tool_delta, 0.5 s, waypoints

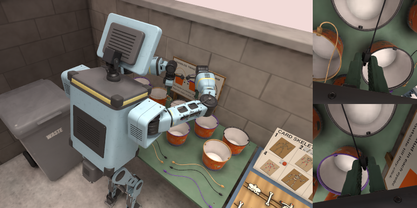R 331 827 1096, 2 100 -1, 20 1 98, 13. L 131 829 1132, 0 100 -1, -20 -1 -98, 12. Base. Camera 1081, 3 64 77, 100 -5 0

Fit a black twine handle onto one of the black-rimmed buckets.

R488506574500500498488 L492493573500500499488 B500500500
